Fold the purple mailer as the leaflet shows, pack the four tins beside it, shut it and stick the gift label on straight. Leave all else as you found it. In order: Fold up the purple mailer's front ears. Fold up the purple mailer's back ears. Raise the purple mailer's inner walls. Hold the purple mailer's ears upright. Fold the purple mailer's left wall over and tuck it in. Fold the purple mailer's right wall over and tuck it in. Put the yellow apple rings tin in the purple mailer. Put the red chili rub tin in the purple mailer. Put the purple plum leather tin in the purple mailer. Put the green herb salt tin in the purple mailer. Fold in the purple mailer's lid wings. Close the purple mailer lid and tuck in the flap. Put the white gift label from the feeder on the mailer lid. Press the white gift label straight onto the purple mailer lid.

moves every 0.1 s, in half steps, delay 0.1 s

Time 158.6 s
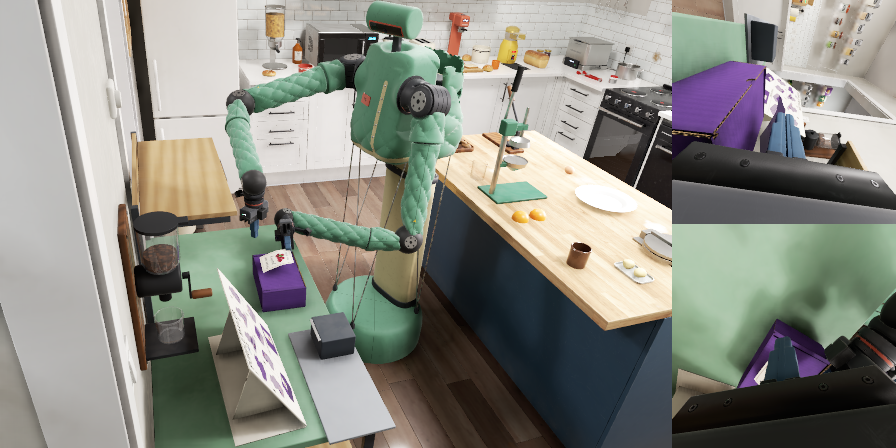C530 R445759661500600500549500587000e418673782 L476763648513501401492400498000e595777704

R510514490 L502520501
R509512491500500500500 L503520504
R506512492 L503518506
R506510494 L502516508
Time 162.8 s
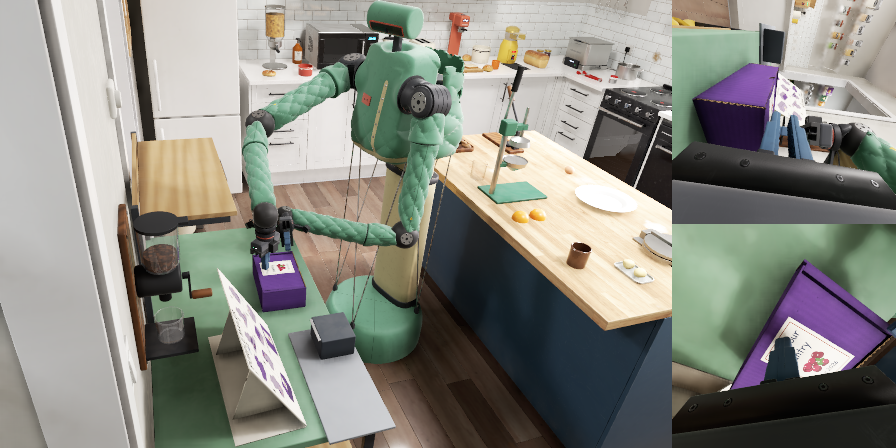C530 R457775636499600501549500587000e441685756 L475769663513502401492400497012e593781719

R507488504
R529480509
R550478517
R549492519
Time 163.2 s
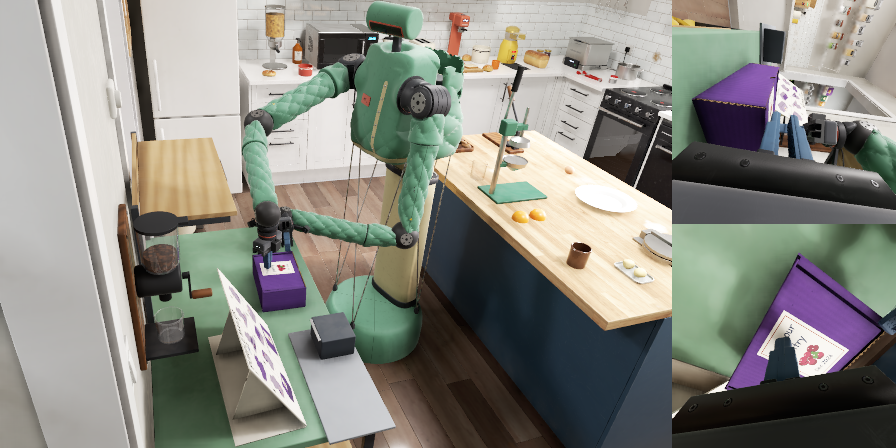C530 R461774637500600500549500587000e440684757 L475769663514502401492400497012e593781719

R537508515 L502496505
R519518508
R507520504
R501512503
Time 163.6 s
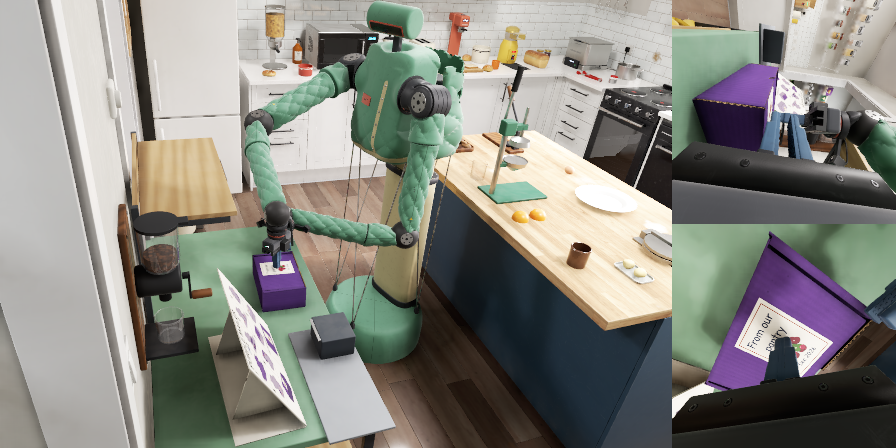C530 R467776639500600500549500587000e439684758 L475769664513502401492400497012e593781719

R501506503
R507492504
R517480507
R540482514
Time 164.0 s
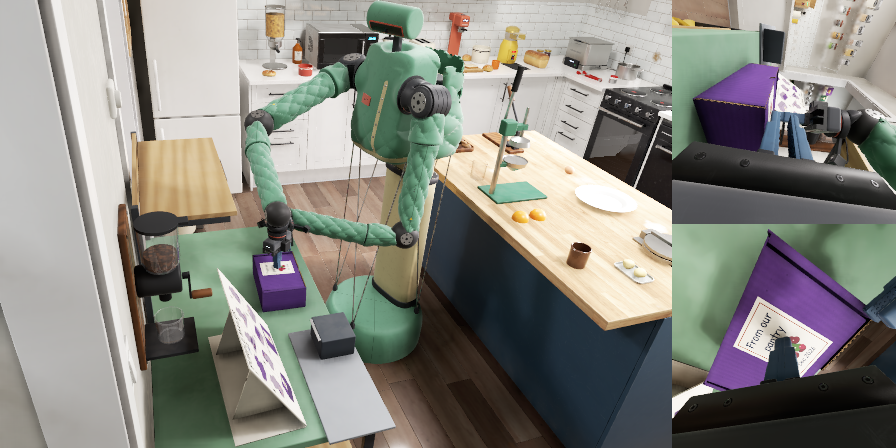C530 R468775639500600500549500587000e440685757 L475769663513502401492400497012e593781719

R559494520
R548512516
R520520509
R503516504
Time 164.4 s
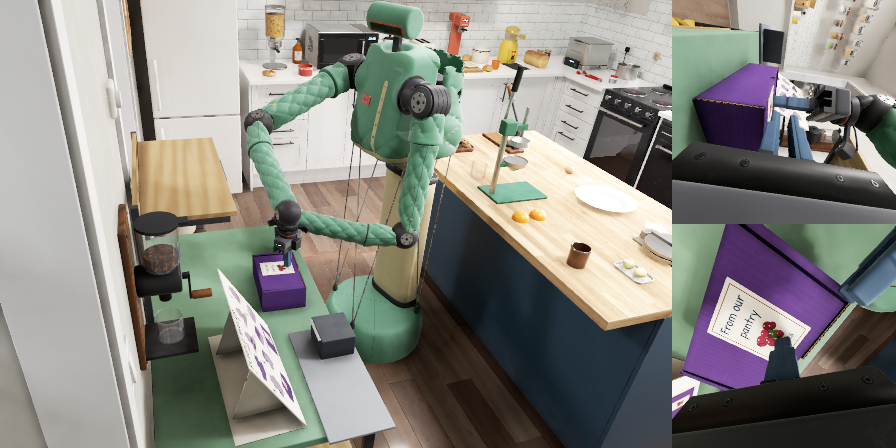C530 R477776642500600500549500587000e439684758 L475769664513502401492400497012e593781719

hold
hold
R499488502 L499494515500500500504e487506529
R497468505500500500510 L496488534500500500518e485510558
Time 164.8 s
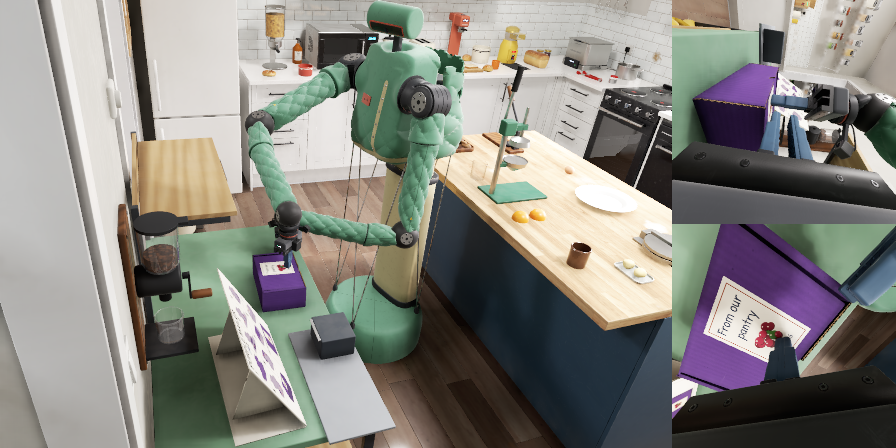C530 R477776642500600500549500587000e440685757 L475769664513502401492400497012e593781719

R488434518498500499509 L496480563500502500500
R475414539498500499523 L502472581499506502526
R456416561 L517470579499518502500
R448434577500500500531 L532472560498528499511
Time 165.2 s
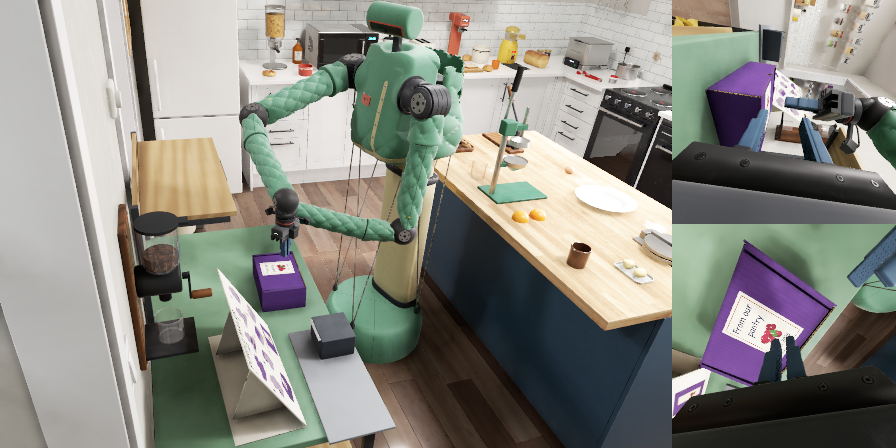C530 R473763646500600500549500587012e434679761 L475765676510502401493400497044e593783730

R442442580 L541476538498534499500e587498472
R440444579503500499515 L542480527500532500505e586494462
R437446580 L533486520500526500500
R440448579501500498506 L519488515498516499500
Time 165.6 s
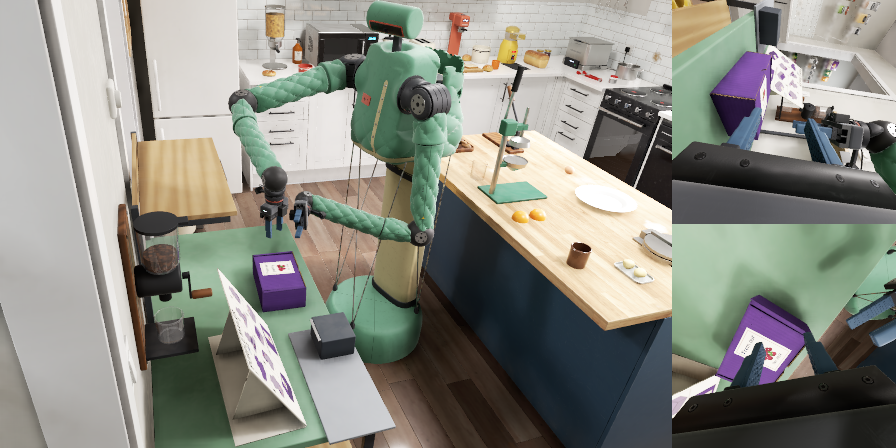C530 R461752662500600500549500587054e421671777 L483761684488502401492400499060e611783727

R451456567 L509492509498508499500
R468470547 L503496506
R485484524
hold
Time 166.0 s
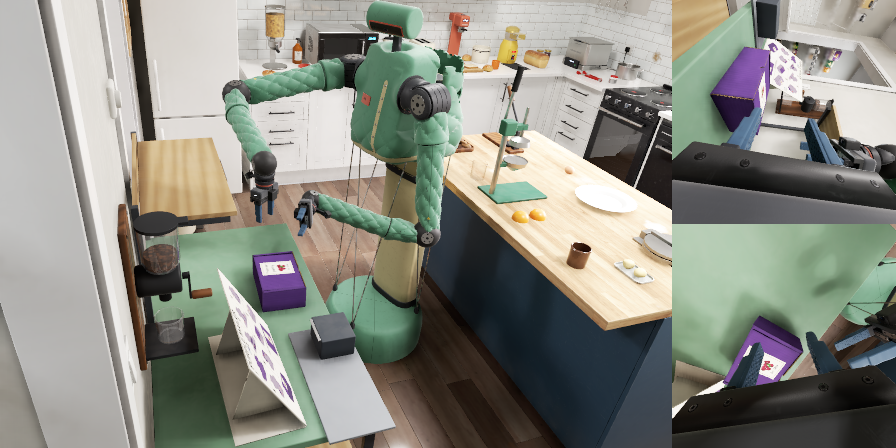C530 R452745674500600500549500587060e412666790 L484760685482502402491400500060e617782724

hold
hold
hold
hold
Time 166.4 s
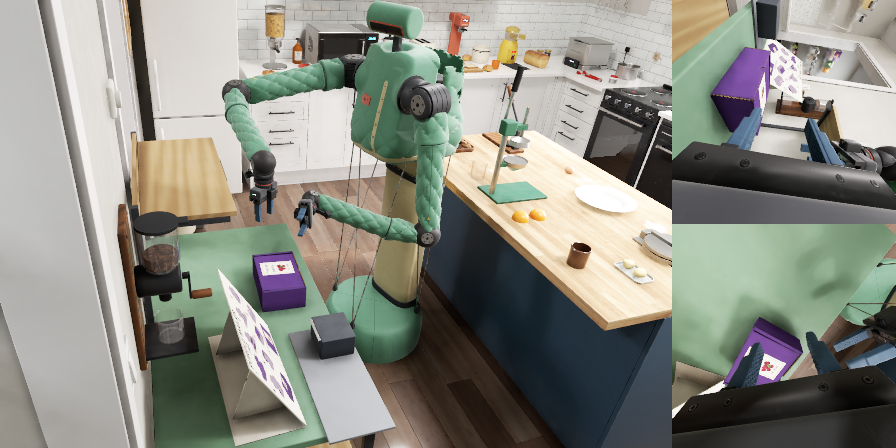C530 R452744674500600500549500587060e412666791 L484760685483502402491400500060e617782725

hold
hold
hold
hold
hold
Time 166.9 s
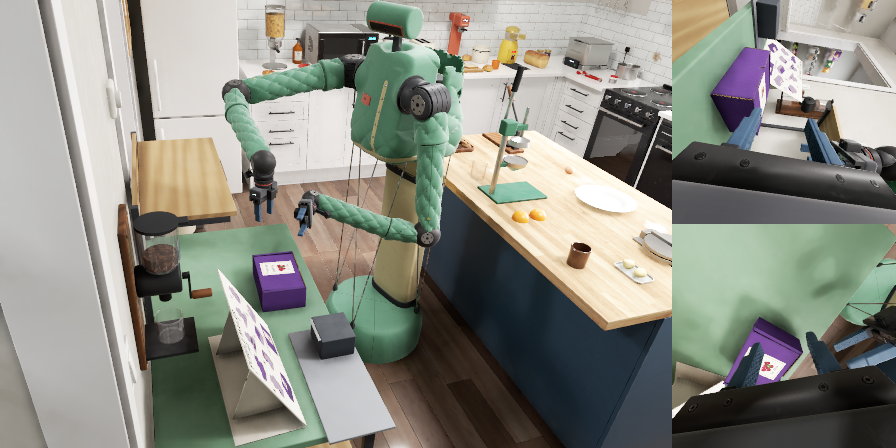C530 R452744674500600500549500587060e412666791 L484760685483502402491400500060e617782725

hold
hold
hold
hold
